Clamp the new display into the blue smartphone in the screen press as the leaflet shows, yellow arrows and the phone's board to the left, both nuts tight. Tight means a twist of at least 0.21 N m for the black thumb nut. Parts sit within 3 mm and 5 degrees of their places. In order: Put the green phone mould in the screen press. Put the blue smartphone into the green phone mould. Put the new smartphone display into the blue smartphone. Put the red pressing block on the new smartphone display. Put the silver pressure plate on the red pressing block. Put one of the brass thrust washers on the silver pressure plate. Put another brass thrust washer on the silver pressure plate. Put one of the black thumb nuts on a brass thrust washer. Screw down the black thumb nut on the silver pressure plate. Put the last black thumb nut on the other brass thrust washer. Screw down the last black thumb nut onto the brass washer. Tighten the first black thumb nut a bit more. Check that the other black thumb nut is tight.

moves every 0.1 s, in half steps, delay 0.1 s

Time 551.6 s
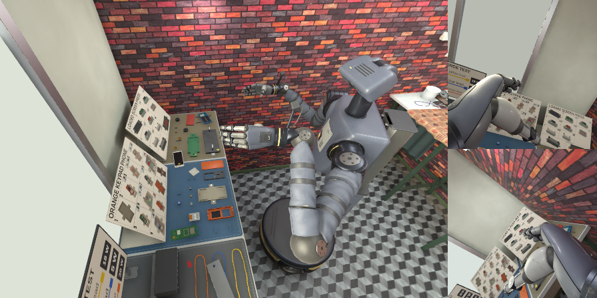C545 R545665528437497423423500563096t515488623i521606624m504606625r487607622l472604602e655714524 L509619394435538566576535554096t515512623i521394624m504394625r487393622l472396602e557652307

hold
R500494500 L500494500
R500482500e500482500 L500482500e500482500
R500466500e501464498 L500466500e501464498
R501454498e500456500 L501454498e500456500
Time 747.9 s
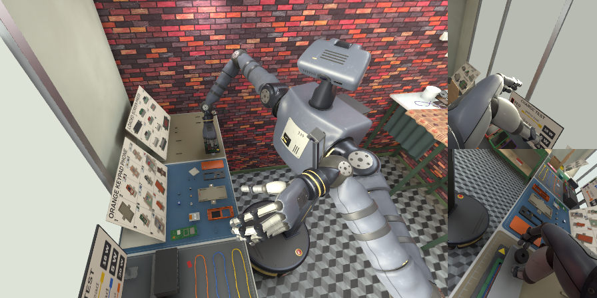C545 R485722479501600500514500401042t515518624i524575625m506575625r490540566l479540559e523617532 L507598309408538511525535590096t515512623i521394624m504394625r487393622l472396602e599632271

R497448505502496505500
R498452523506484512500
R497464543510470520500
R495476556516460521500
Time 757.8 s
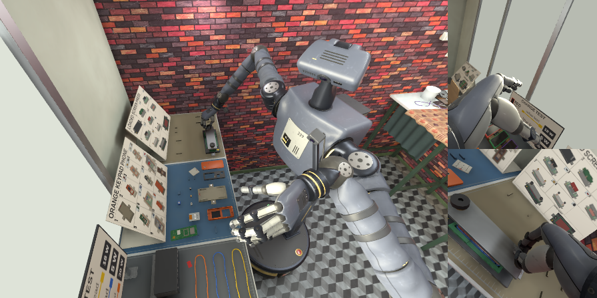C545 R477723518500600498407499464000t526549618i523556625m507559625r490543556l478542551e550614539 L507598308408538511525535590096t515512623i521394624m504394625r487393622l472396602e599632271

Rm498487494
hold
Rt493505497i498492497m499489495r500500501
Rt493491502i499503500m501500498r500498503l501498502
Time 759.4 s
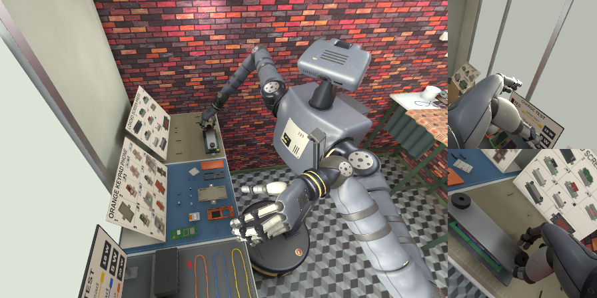C545 R478723518500600498407499464039t515520624i524574625m506574625r490540566l478539560e550614539 L507598309408538510525535590096t515512623i521394624m504394625r487393622l472396602e599632271

R502500505504466500500t500501500i500499500m500499500
R505500513504432500500t500503500i500498500m500498500r500500499
R505500513500418500500t500500501i500499500m501500500r500501500
R503500508500412500500t500505500i500497500m500498500r500500499l501500499
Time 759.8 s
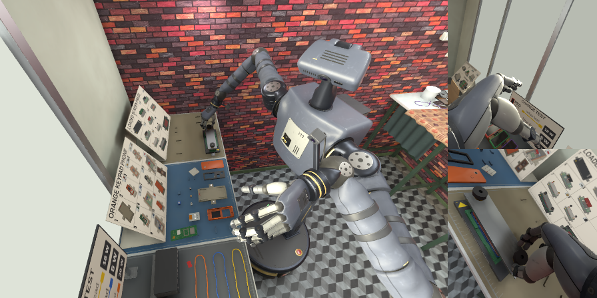C545 R479723520500600500430500429036t515522624i524572625m506573625r490540566l478539560e550620539 L508598308408538511525535590096t515512623i521394624m504394625r487393622l472396602e599632271

R501500503500408500500t500499500i500499500m500499500r500500501l501500500
R500500500501406498500t500499500i500501500m499500500
R498498499501408498500i500501500m500501500
R499500497501408498500i500501500
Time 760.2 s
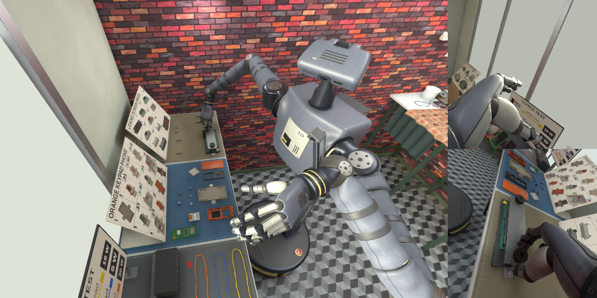C545 R479723521499600500493500400036t515521624i524572625m506572625r490540566l479539560e537626538 L507598309408538510525535590096t515512623i521394624m504394625r487393622l472396602e599632271

R501500498501408498500
R500500500501408498500
R500500500501436498500
R498502499501474498500
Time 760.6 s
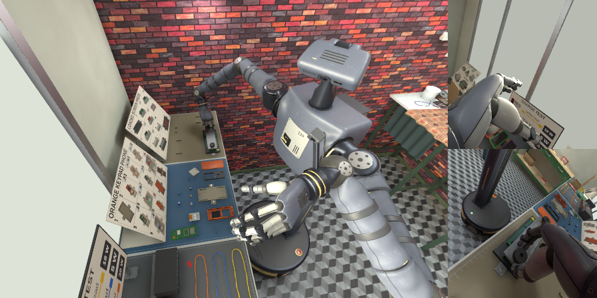C545 R479723521499600500549500413036t515521624i524572625m506573625r490540567l479539560e526628534 L507598309408538510525535590096t515512623i521394624m504394625r487393622l472396602e599632271

hold
hold
R503500499500500500500t500502500i500498500m500499500
R501500498t500506500i500495500m500495500
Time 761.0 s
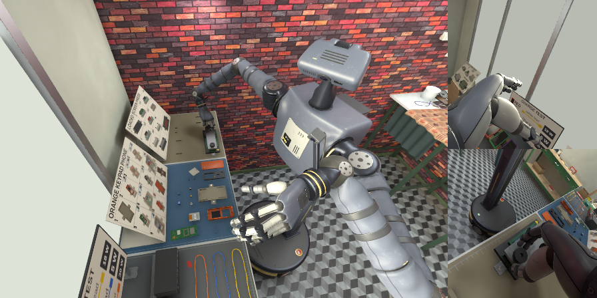C545 R479723521500600500554500416036t515521624i524572625m506573625r490540567l479539560e524628533 L507598309408538510525535590096t515512623i521394624m504394625r487393622l472396602e599632271

Ri500495500
Rt500502500i500495500m500495500
Rt500499500i500495500m500495500
Ri500495500m500495500
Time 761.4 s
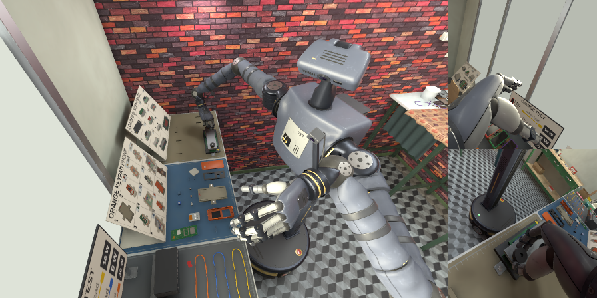C545 R479723521500600500554500416027t515524625i524566625m506567625r490540567l479539560e524628533 L507598309408538510525535590096t515512623i521394624m504394625r487393622l472396602e599632271

R500500500498504499500t500502500i500499500m500499500
R500500500500514500500t501513497i499496498m500497498r500500498l500500499
R500500500500550500500t502523493i499492497m500492496r500500497l500500497
R500500500500588500500t503529490i498488496m499488495r500500497
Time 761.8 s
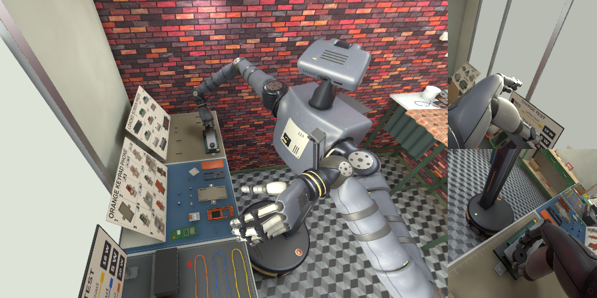C545 R479723521500600500538500408024t514526624i524564625m507565625r490540565l479539558e527628534 L507598309408538510525535590096t515512623i521394624m504394625r487393622l472396602e599632271

R500498500499604502500r500500497l501500497
R498498499499600502500t508526491i498489496m499485494r500500497
R494498499499564502500t513525492i498491497r500500497l501501498
Rt517525492m498482492r500500497l500500498
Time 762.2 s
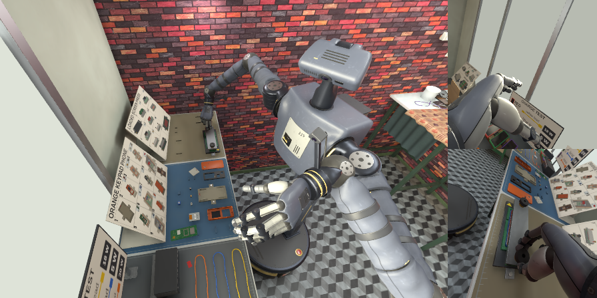C545 R480723521501600499475500403020t504529622i524559624m508568626r490540561l479540555e540624538 L508598309408538510525535590096t515512623i521394624m504394625r487393622l472396602e599632271

R491498500501506503500t520525492l500500498
Rt521525492r500501497l500500498
hold
R500500500500500500500t522526491i497492497m500483493l500501498
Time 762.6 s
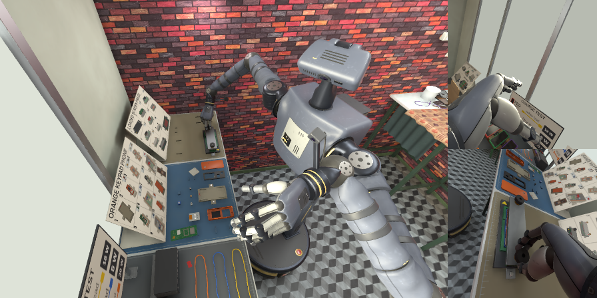C545 R480723521500600500473500404020t505529623i525560624m506567625r490540558l479540553e541624538 L508598309408538510525535590096t515512623i521394624m504394625r487393622l472396602e599632271

hold
R498500499t523526491r500501499l500501499
hold
R500500500500500500500
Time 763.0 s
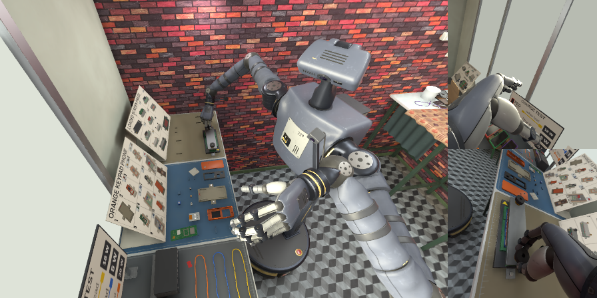C545 R480723521501600500474500403020t508528623i525560624m507567625r490541557l478541551e541624538 L507598309408538510525535590096t515512623i521394624m504394625r487393622l472396602e599632271

Ri496491497m499482493r499501499l500501499
hold
hold
R500500500500500500500
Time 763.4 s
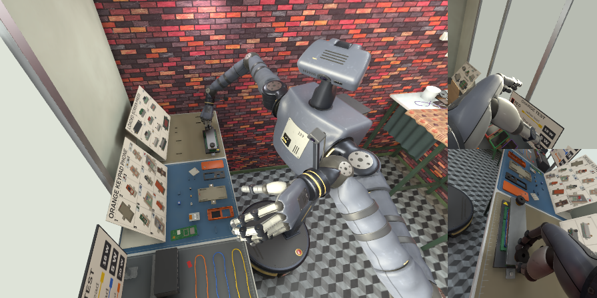C545 R480723521501600500475500403021t508528623i524560624m506568625r490542556l478542551e540624538 L507598309408538510525535590096t515512623i521394624m504394625r487393622l472396602e599632271

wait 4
Rt512515496i498494498m499489496
Rt501501500i500499500m500499500
Rt500499500i500501500m500501500
Rt501498500i500503500m501502500
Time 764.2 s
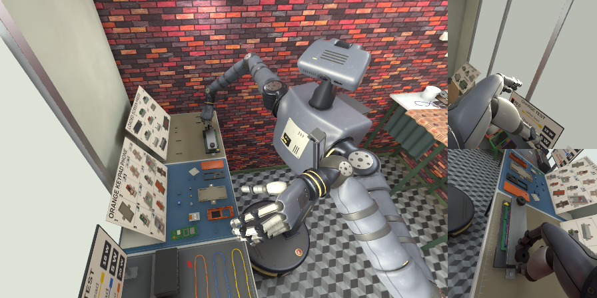C545 R480723521501600499476500403023t507527623i525560625m506569626r490542556l478542550e540624538 L507598309408538510525535590096t515512623i521394624m504394625r487393622l472396602e599632271

Rt502497500i500505500m500503500
Rt503493500i500510500m500506499r500499502l500499501
Rt505494501i500512501m500506500r500499504l500499503
Rt505497501i499509501m500502500l501498506
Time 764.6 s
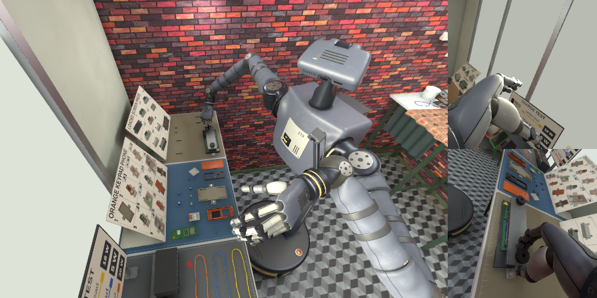C545 R480723521501600499475500403031t509523623i525566625m506573625r490542556l478542551e540624538 L507598309408538510525535590096t515512623i521394624m504394625r487393622l472396602e599632271

Ri499503500m500498500r500499506l501499504
Rt503501500
Ri500499500r500500504l500500502
Rr500500502
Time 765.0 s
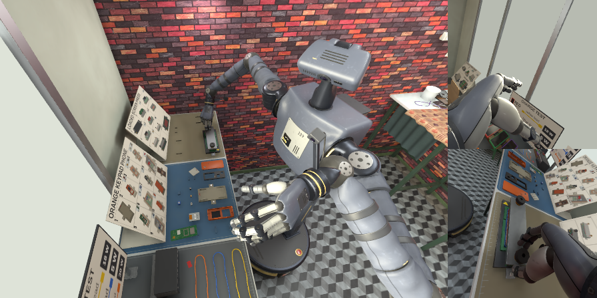C545 R480723521501600499475500403039t514520624i524574625m506574625r490540563l478540556e540624538 L507598309408538510525535590096t515512623i521394624m504394625r487393622l472396602e599632271

Rr500500502l500500502
hold
hold
R496488500500504500500t500499500i500501500m500501500l501500501
R494474499501506503500
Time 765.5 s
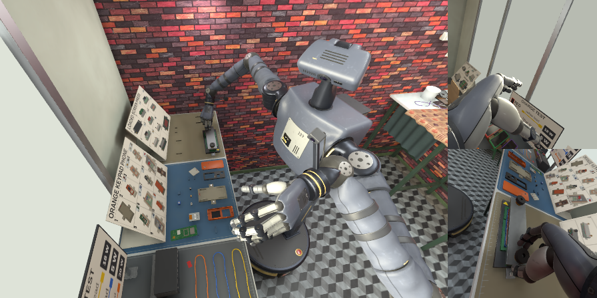C545 R479722521501600499474500403038t515520624i524573625m506574625r490540566l478540558e541623538 L507598309408538510525535590096t515512623i521394624m504394625r487393622l472396602e599632271

R496458498t500499500l500499501
R502448492503500504500l500499501
R508454470510496511500
R510464447516490521500
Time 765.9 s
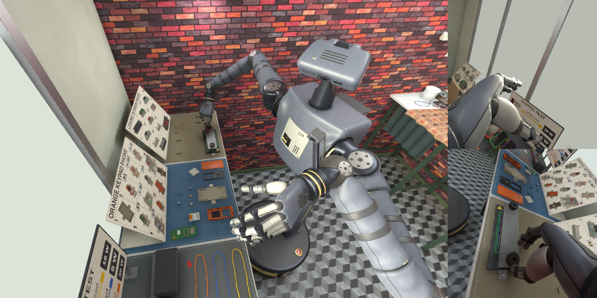C545 R479714519497600502473501404040t515520624i524574625m506574625r490540566l478539560e546621539 L507598309408538510525535590096t515512623i521394624m504394625r487393622l472396602e599632271

R512476428516486523500
R514486416513484520500
R515496409507484512500
R514504407499482502500
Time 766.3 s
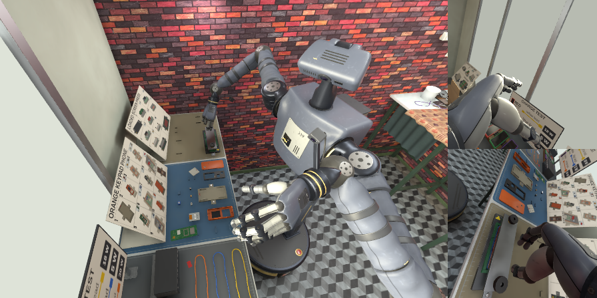C545 R482709503481598512483508402040t515520624i524574625m506574625r490540566l478539560e554615539 L508598309408538510525535590096t515512623i521394624m504394625r487393622l472396602e599632271

R510514411492482489500
R507520421490486480500
R505520438489488477500
R503516457490492480500
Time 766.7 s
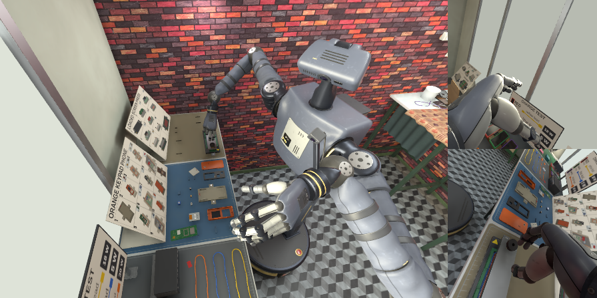C545 R484712484490599505495504400040t515520624i524574625m506574625r490540566l478539560e544617538 L507598309408538510525535590096t515512623i521394624m504394625r487393622l472396602e599632271

R503516470494494486500
R502514481496496489500
R503508490
hold
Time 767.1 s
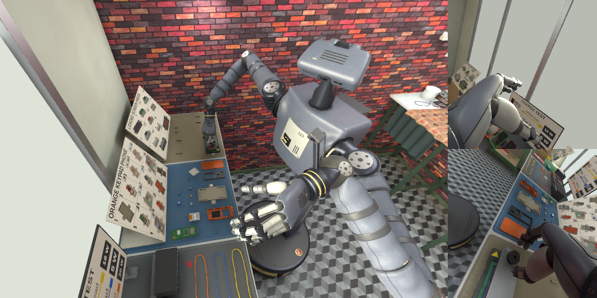C545 R485716478500600500500500400040t515520624i524574625m506574625r490540566l478539560e535621537 L507598309408538510525535590096t515512623i521394624m504394625r487393622l472396602e599632271

R500500500
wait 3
R500506500t500503500i499498500m500499500
R500514500t501507499i499496499m500496499r500500498l501500498
R499526502t500502500i500499500m500499500r501500500l501500500
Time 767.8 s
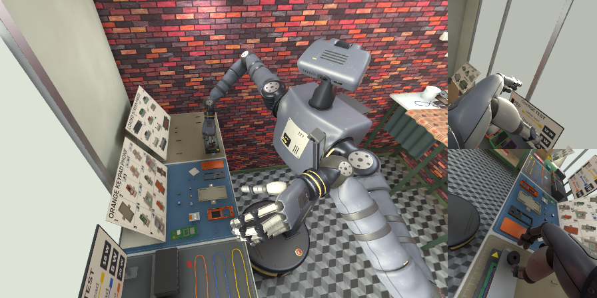C545 R485716478500600500500500400039t515520624i524574625m506574625r490540566l478539560e535621537 L507598309408538510525535590096t515512623i521394624m504394625r487393622l472396602e599632271

R499532502t500498500r500500501
R500524500l500500501
R500512500
R500504500
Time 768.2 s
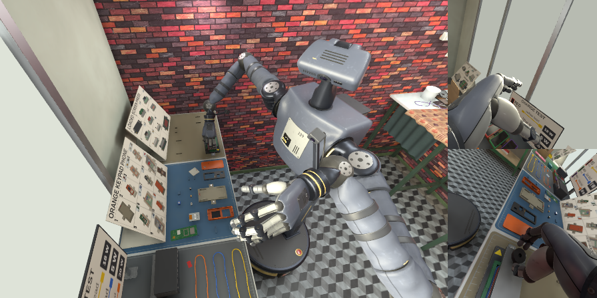C545 R485722478500600500500500400037t515521624i524573625m506573625r490540566l479539560e531623536 L507598309408538510525535590096t515512623i521394624m504394625r487393622l472396602e599632271

hold
hold
hold
R500502500t500504500i500496500m500496500
Ri500495500m500495500
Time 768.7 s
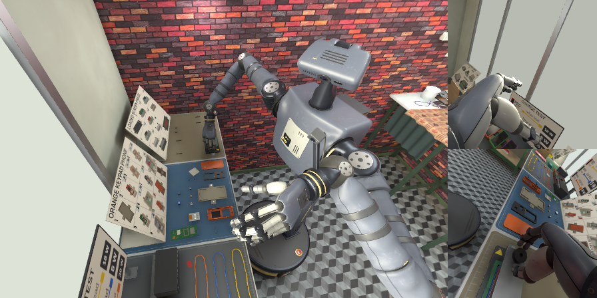C545 R485722478500600500500500400037t515521624i524573625m506573625r490540566l479539560e531623536 L507598309408538510525535590096t515512623i521394624m504394625r487393622l472396602e599632271

R500502500t500504500i500495500m500495500
Rt500503500i500495500m500495500
Rt500503500i500495500m500495500
Rt500498500i500497500m500499500
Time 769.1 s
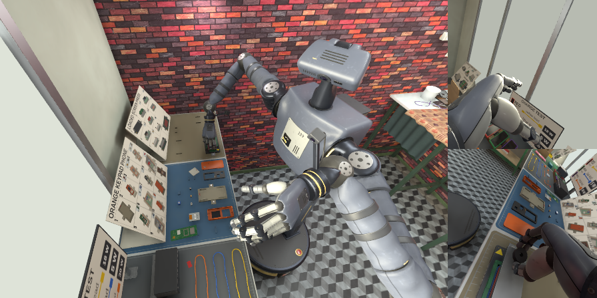C545 R485723478500600500500500400027t515525624i524567625m506567625r490540566l479539560e531623536 L507598309408538510525535590096t515512623i521394624m504394625r487393622l472396602e599632271

R500500500498504499500t501509498i499496499m500496498r500500499l500500499
R500500500498514499500t502520495i498492497m500492496r500500497l500500497
R500500500500542500500t503527491i498488496m500488495l501500497
R500500500500568500500r500500497
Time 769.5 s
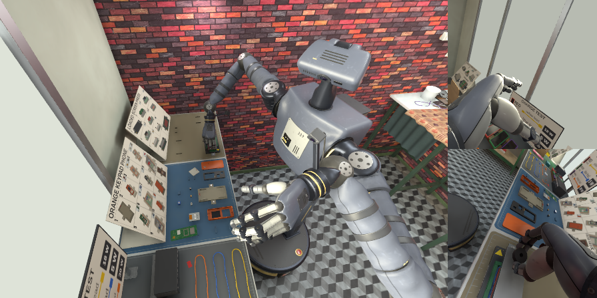C545 R485723478501600500491500400024t514526624i523565625m506565625r490540564l479539558e533622536 L507598309408538510525535590096t515512623i521394624m504394625r487393622l472396602e599632271

R500498500499554502500t504526491i498488496m499487495r500500497l501501497
R497498501501528503500t507525492
R495500502500516500500t510525492m498485494r500500497l500500498
R495498502500514500500t512525492i498490497r500501497l500500498
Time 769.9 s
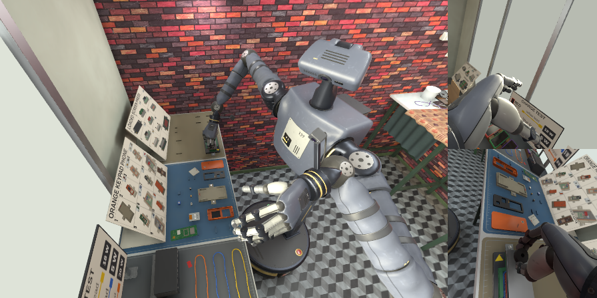C545 R486723478500600500460500408022t509528623i524562625m507567625r490540561l479540555e536619537 L508598309408538510525535590096t515512623i521394624m504394625r487393622l472396602e599632271

R495498502502514501500
R494500504502514501500t514525492r500501497l500501498
R494500504500514500500
R494498504499516502500
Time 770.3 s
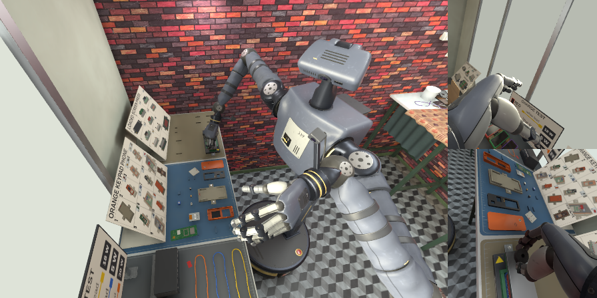C545 R486723478501600500450500413021t509528623i524561625m506567625r490541558l479540552e535617537 L508598309408538510525535590096t515512623i521394624m504394625r487393622l472396602e599632271

R493500505501516503500t514526491i498492497m499484494r500501499l500501499
R493500505502516501500
R493498505500514500500t515526491r499501499
R494496504497514501500e484478492 Le498500499
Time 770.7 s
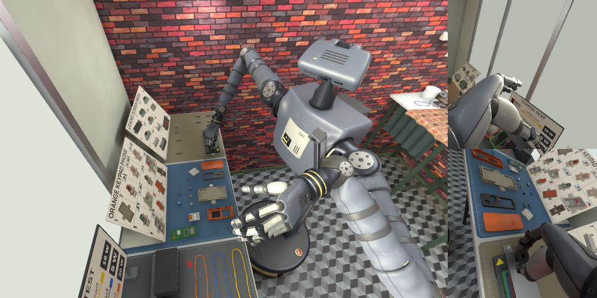C545 R486723478500600500442500419021t509528623i523560624m506567625r490542556l478541551e533614535 L508598309408538510525535590096t515512623i521394624m504394625r487393622l472396602e599632271

R493496505499516502500t516526490r500501499
R491498505502520501500e459466478
R491498505502530501500t517527491m499483493e460468476 Le501500498
R490498506502538501500e466476479
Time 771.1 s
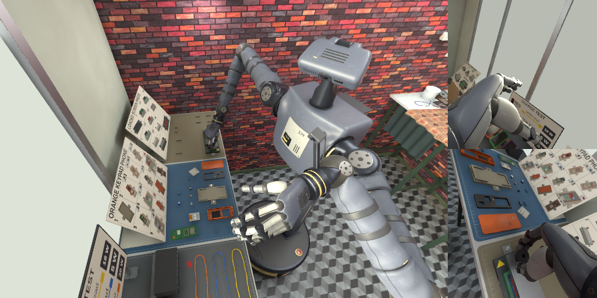C545 R486723477501600499433500426021t509528623i523560624m506567626r490543556l478541551e525608532 L508598309408538510525535590096t515512623i521394624m504394625r487393622l472396602e598632271

R492498507502540501500t518527491
R492500507502540501500
R491500509502532501500
Rt493516494i499492498m499483494
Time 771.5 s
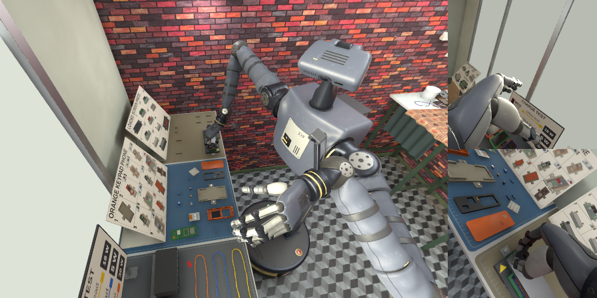C545 R486723476501600498417500444009t525538622i523558623m507566625r490543556l478541551e521607530 L508598308408538510525535590096t515512623i521394624m504394625r487393622l472396602e599632271

Rt490506498i499492498
Rt491505498m499485494
R499502520t491507498i499491497m498484494
Ri499490497
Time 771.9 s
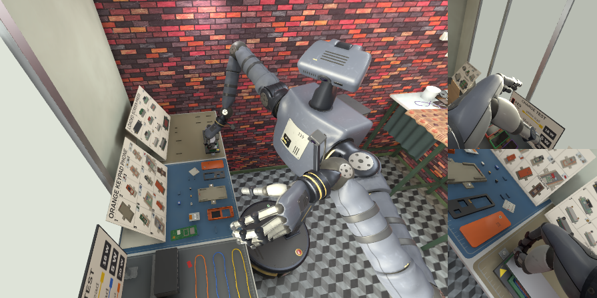C545 R485723476500600499414500449000t527549618i522556624m508563626r490543556l478541551e520607529 L507598308408538510525535590096t515512623i521394624m504394625r487393622l472396602e599632271

Rm498483493
R500502504500500500500t492508496i499488496m498482492 B500500500
Rt492509496m498481492
hold
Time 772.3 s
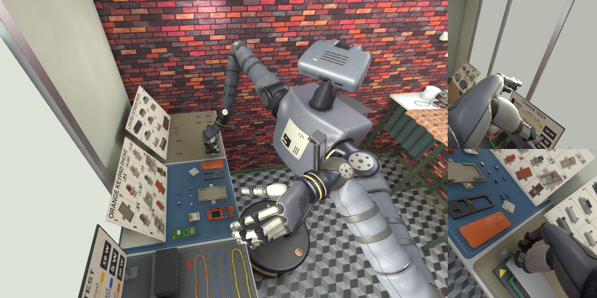C545 R485722475500600498414499449000t525549619i523556625m506561626r490543556l478541551e520607529 L507598308408538510525535590096t515512623i521394624m504394625r487393622l472396602e599632271

Rt493510496
Ri497487495
R502500501500500500500
Rt494511495
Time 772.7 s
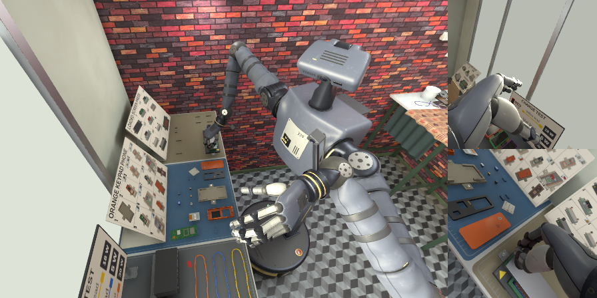C545 R484722475500600498414499449000t524549619i523556625m505559626r490543556l478541551e520607529 L507598308408538510525535590096t515512623i521394624m504394625r487393622l472396602e599632271

Rt494510494m500485493
Ri498487495
Ri498488495
Rt495507495i498490496m500488493r499500500
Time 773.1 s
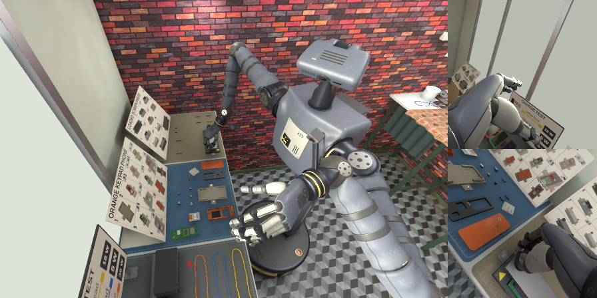C545 R484722475500600497414498449000t523549619i523556625m505557626r490543556l478541551e520608529 L507598308408538510525535590096t515512623i521394624m504394625r487393622l472396602e599632271

Rt494495500i499500499m501497496r500498502l501499502
Rt492478504i501514502m502510499r500498506l501498505 L502498505
Rt492471505i501516502m501516500r500499509l501498507
Rt492470505i501516501m501516501r500499507l500499506
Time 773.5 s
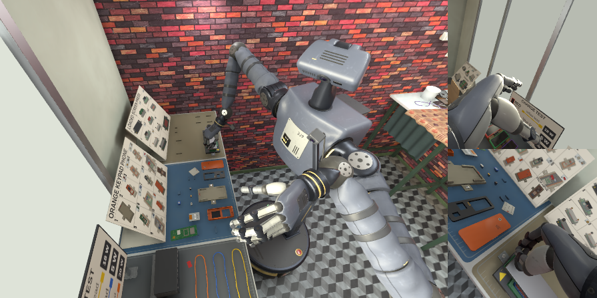C545 R484722474500600497414498450004t522544618i523564626m506562624r490541560l479540554e520607529 L507598308408538510525535590096t515512623i521394624m504394625r487393622l472396602e599632271

Rt490472504m500508500r500500504
Rt490475503i500503499m500502500r500500502
R500502504t495490501
Rt501503501
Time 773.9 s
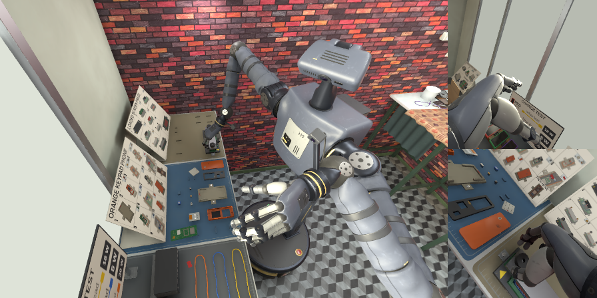C545 R485722475500600498414499450046t513514623i524575626m506574625r490540566l479539559e520607529 L507598309408538510525535590096t515512623i521394624m504394625r487393622l472396602e598632271

Rt503509500
Rt503508500i500499500
hold
Rt501503500
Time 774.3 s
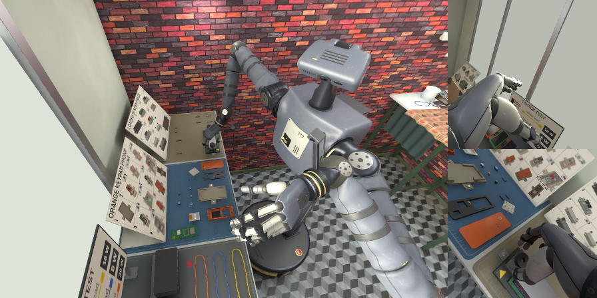C545 R485722475500600498414499450041t514518624i524574626m506574625r490540566l479539559e520607529 L507598308408538510525535590096t515512623i521394624m504394625r487393622l472396602e598632271

hold
Rt500497500i500503499m500503500
R502488505503502499500t500488500i500512499m500512500
R502474514t500485501i500515500m500515500 L501500498
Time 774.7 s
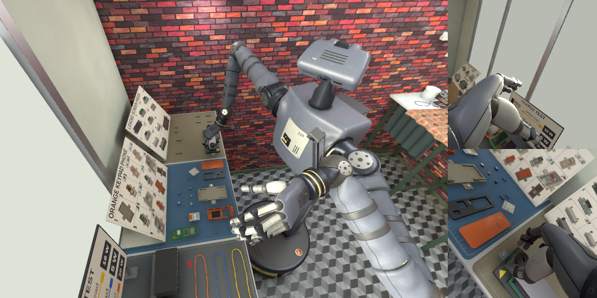C545 R485722475500600498414499449040t515520624i524574626m506574625r490540566l479539559e520607529 L507598309408538510525535590096t515512623i521394624m504394625r487393622l472396602e598632271

R500458509
R500442496
R500442491497498501500t500498500e509436478
R500450491e511446481
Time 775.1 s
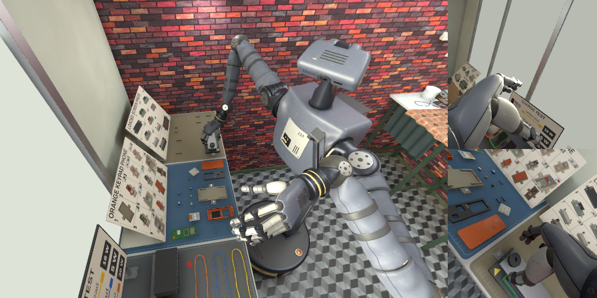C545 R485712476500600499413499450069t515505625i524589626m506589625r490540566l479539559e522593525 L507598309408538510525535590096t515512623i521394624m504394625r487393622l472396602e599632271

R501464494
R499478497
R500490500
hold
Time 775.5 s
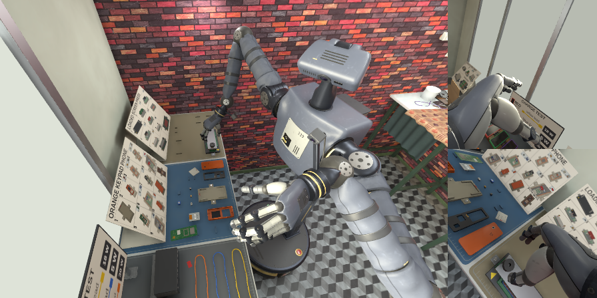C545 R485705475500600498414499449070t515504625i524589626m506589625r490540566l479539559e524587523 L507598309408538510525535590096t515512623i521394624m504394625r487393622l472396602e599632271

hold
hold
hold
R500502491498496499500
R498502472494490499500
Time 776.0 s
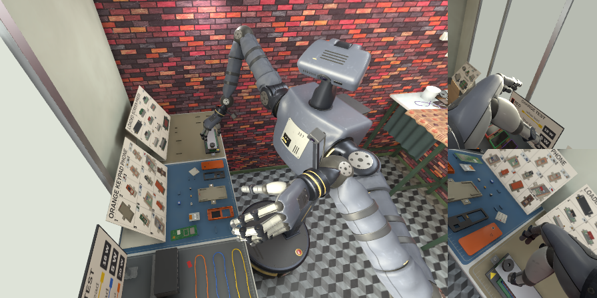C545 R485705475500600498414499449070t515504625i524589626m506589625r490540566l479539559e524588523 L507598309408538510525535590096t515512623i521394624m504394625r487393622l472396602e599632271

R497502452488482501500
R497502437484474501500
R499500420480466499500
R500496409479460501500
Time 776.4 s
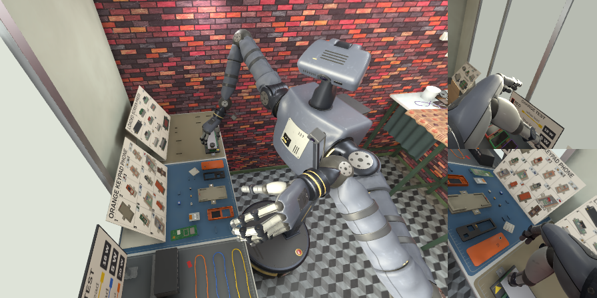C545 R485705465501599490421494439070t515504625i524589626m506589625r490540566l479539559e523593526 L507598309408538510525535590096t515512623i521394624m504394625r487393622l472396602e599632271

R498490403480456506500
R499484402480454510500
R495480409482454514500e492592516
R488478419485456517500
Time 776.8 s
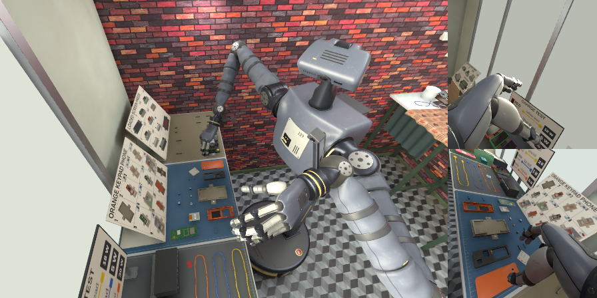C545 R485703444503597476446481418070t515504625i524589626m506589625r490540566l479539559e520609530 L507598309408538510525535590096t515512623i521394624m504394625r487393622l472396602e599632271

R478476431490462522500
R467476444494468526500
R454478462500478527500e506614492
R442480481505488527500e513612486
